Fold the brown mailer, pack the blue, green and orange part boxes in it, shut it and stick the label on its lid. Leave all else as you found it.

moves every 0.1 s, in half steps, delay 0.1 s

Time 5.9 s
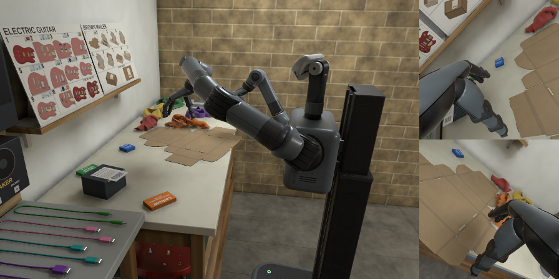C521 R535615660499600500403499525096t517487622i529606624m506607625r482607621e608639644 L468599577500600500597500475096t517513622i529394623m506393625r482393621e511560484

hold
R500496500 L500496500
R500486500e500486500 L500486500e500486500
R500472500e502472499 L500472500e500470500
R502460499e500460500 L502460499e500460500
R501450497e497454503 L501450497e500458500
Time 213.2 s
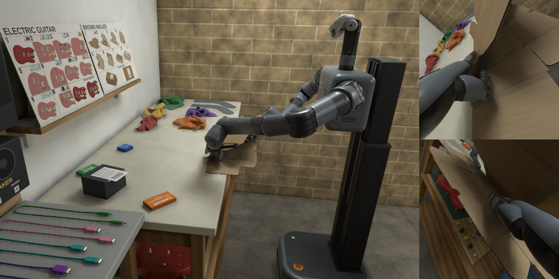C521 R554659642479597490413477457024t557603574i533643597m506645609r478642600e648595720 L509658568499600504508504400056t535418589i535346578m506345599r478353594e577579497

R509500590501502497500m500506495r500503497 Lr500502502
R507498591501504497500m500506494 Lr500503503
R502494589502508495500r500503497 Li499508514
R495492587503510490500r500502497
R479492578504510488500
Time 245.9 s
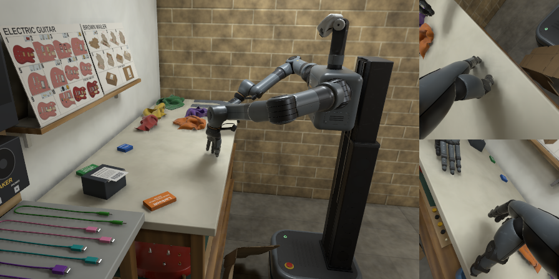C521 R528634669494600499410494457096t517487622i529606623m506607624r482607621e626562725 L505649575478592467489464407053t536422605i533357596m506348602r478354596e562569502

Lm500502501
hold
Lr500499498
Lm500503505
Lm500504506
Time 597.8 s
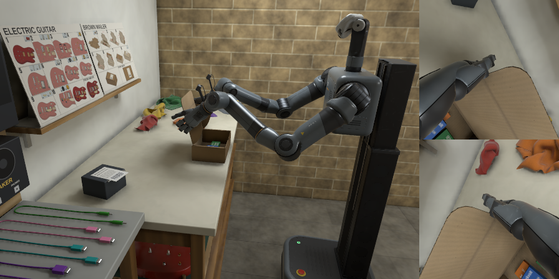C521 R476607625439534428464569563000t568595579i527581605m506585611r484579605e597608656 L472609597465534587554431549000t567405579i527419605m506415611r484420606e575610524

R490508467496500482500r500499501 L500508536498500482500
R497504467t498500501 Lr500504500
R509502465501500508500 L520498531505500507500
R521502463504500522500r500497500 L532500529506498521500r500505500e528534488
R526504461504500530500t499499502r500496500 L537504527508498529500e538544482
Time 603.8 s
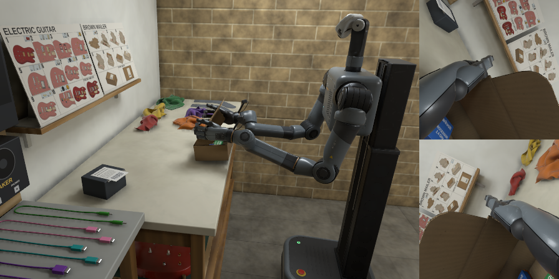C521 R500611623429484431429519568000t562598579i527581605m506585611r485574605e636636650 L496612591453484587588480544000t563403580i527419605m506415611r485425605e617638526

R501504502r500502501 L500504500502502489500r500497500
Rt502498500r500503500 L500504500t500500499
Rt503498501r500503500 Lr500497501
Rt504498501r500503500 Lt501500499
R500502500t504498501 L500502500500498500500t504502500
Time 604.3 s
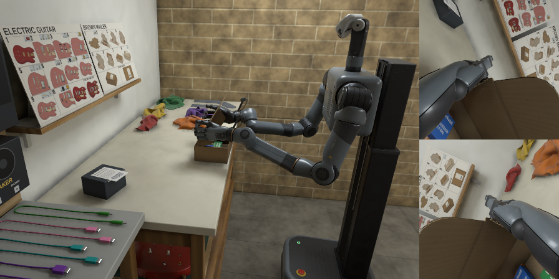C521 R500611623430485431429523567000t564596579i527581605m506585611r484578605e635636653 L496613591453485587587476543000t562402579i527419605m506415611r484421606e616637522

R499502496504500499500t503498500r500502500 L501502504494500502500t505502500
R500502494510500499500t503498500 L501502508490500501500t505503501
R499502492513500500500 L501502508490500501500r500500499
R500502489510500503500 L503500509491500505500t502502501
R507504489506500511500t501500500 L509504507496500512500
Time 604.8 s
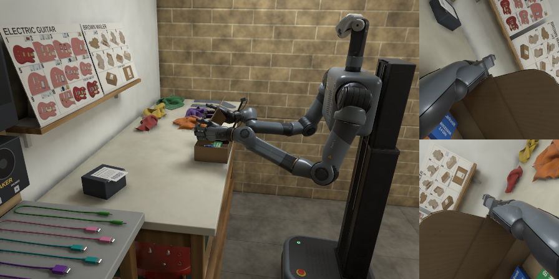C521 R500612623430490429429518568000t567594579i527581605m506585611r484579605e635635655 L496614592453491588588481544000t567405579i527419605m506415611r484421605e615637521

R513506489504500518500 L517508505500500519500
R516510490506502521500r500499500 L519510506502498523500
R514512491504502524500 L517512507502498525500
R513514489504502524500 L517514507502498525500
R511514490503502520500e510498422 L515514505503498520500
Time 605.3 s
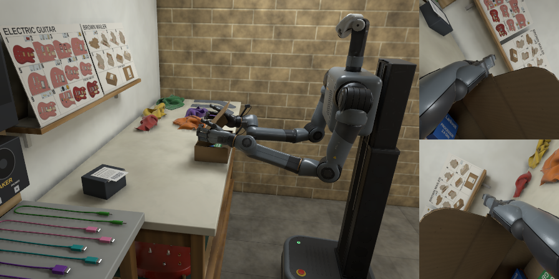C521 R504614622433480429427502568000t568595579i527581605m506585611r484579606e641638635 L500616591457480588590498544000t568406579i527419605m506415611r484421605e626639538

R506508492502502512500t499500501 L509508507502498512500
R499502492 Lt499500500
hold
Lt499499500r500501501
Rt499500501
Re499500492 Lt500500501
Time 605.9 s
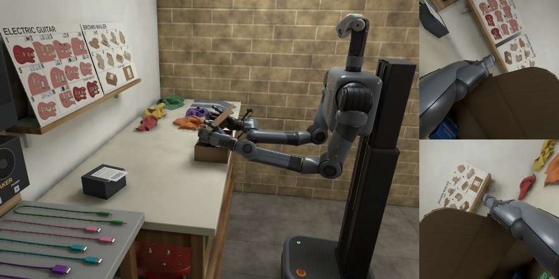C521 R505615622434477429427498568000t568595579i527581605m506585611r484579606e641638632 L502617591458477588590502544000t567405579i527419605m506415611r484421606e628639542

Rt498500501e502500499
Le501498510
Re501500496
Lr500500499
Re502500495
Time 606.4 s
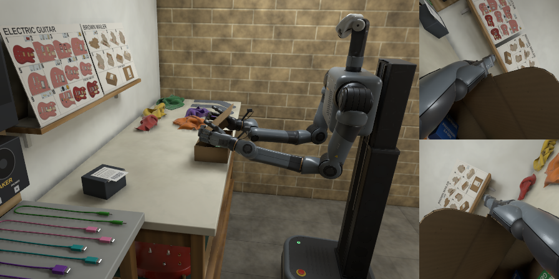C521 R505615622434477429427497568000t566595580i527581605m506585611r484579606e642639635 L502617591458477588590503544000t568405579i527419605m506415611r484421606e628639541

Lt498500501
R493502492500502500500t501500500 L494502508
R485502493498502501500 L486502509502498499500
R480504492 L481502511503498501500
R479506495 L481506511e487496517
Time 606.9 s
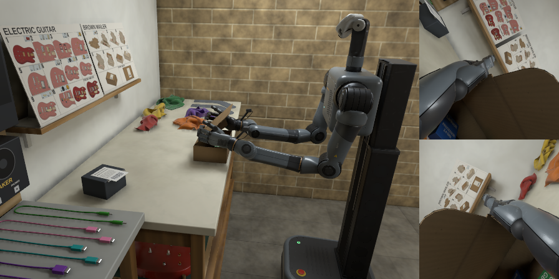C521 R503615622434476429427498568000t567595579i527581605m506585611r484579606e640638636 L499617591458476587590502544000t566405580i527419605m506415611r484421605e626639543

R481510494501502502500t499500500 L484510510501498502500e488496515
R483514493 L486514509501498504500e492494518
R485516499501500496500 L487514505499500498500e490498497
R487516505503496486500 L485514499494504489500t501500500
R488512508504492482500 L487512494492506484500
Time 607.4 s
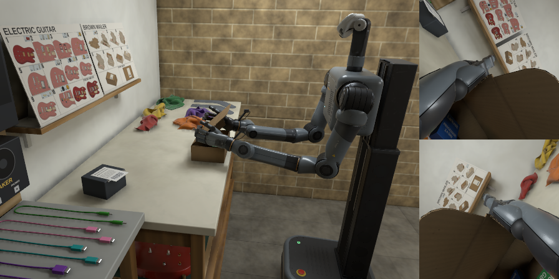C521 R501617623435480427426499567000t567595579i527581605m506585611r484579606e638638639 L497618591459480589591501542000t566405580i527419605m506415611r484421605e622639537

R491508512503490480500e497498556 L493506492491506482500r500501500
R498502511505490479500e497494556 L497502492489506483500
R502502506508490480500e494490555 L500502494489508483500
R501504502508490480500 L501504497488508483500
R501506502508490480500 L501504502486508484500
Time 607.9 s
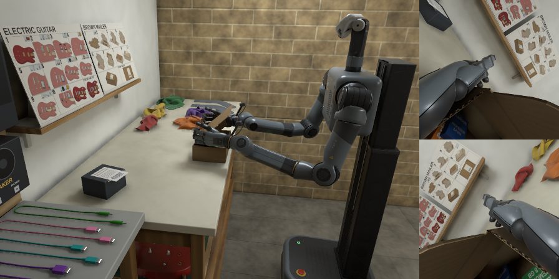C521 R500618624440495420420510560000t567595579i527581605m506585611r484579606e636636655 L496620590463496593592489537000t567405580i527419605m506415611r484421606e613635515

R502508499510490481500 L501506504486510484500
R501510497510490481500r500500499 L502508506486512484500
R501512496512490481500 L502510506485512486500
R501512496512488481500 L503510508485510486500
R501510497508492487500 L502508506490508489500
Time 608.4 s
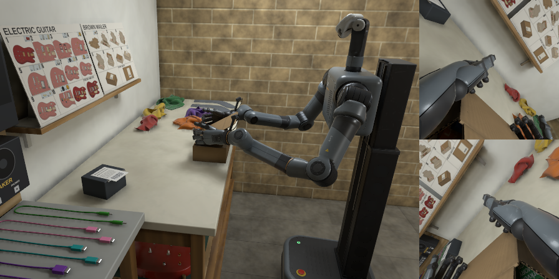C521 R500620623449514415417518553000t567595579i527581605m506585611r484580605e631629669 L497622591472513595594482530000t567405580i527419605m506415611r484421605e601623497

L501504504496504495500
hold
R500506500499500498500r500499501
hold
hold
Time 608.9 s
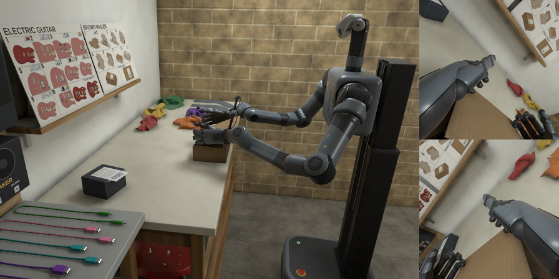C521 R500620623450516415417519552000t567595579i527581605m506585611r484579606e631628670 L497622591474516595594481528000t567405580i527419605m506415611r484421605e599620495

hold
R495494515r500499500 L489492487
R491484533 L481482471r500500501
R494480553 L479474454
R503480561502498499500 L487476445498502501500
R517482543511492496500 L505480456487508500500
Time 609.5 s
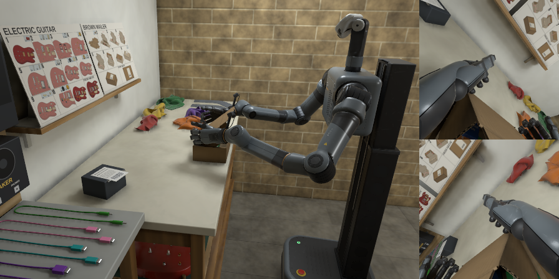C521 R499617631451516415417520552000t567595579i527581605m506585611r484578606e631623679 L493619584474516595594480528000t567405580i527419605m506415611r484421606e597613487

R530486519523484492500 L522486473476516498500r500500499
R535490509529480487500r500501500 L529490481471520497500
R535490509531480487500 L529492481469520496500
R535490509530480489500 L529492481469520496500
R535490509530480489500 L529490481470520498500
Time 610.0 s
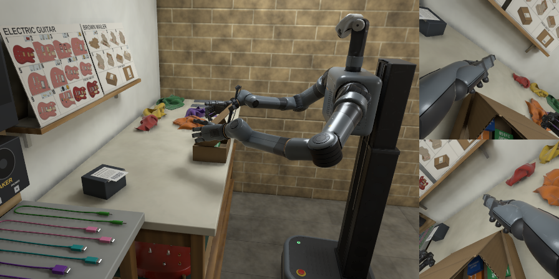C521 R508615636466540415411516543000t567595579i527581605m506585611r484579606e631606696 L500616576490539592597484518000t567405580i527419605m506415611r484421605e592584473

R534488507530480489500 L527490482468520499500e489382487
R533484503530480489500e496466518 L523492481468520501500e490392497
R527480499533482490500e488450519 L515492482470520504500
R524474496533482492500e482436521 L507494485471520508500
R519468493534482494500 L500496487474522511500
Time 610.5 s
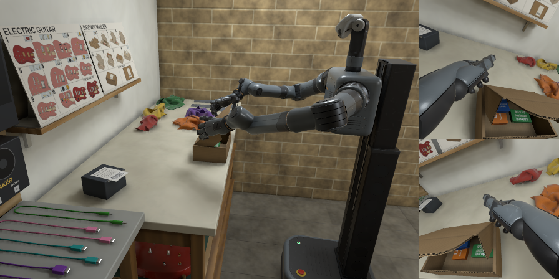C521 R517611637485567427406514531000t567595579i527581605m506585611r484579606e629592703 L506615571504563578599489504000t567405580i527419605m506415611r484421605e590559472

R516464486533482497500 L495498491475522513500
R511458483533484499500 L488498491476522517500
R510454481534486500500 L485498495477522519500
R510452480535486502500 L481498494480522520500
R508452480534484500500 L479500495480522522500
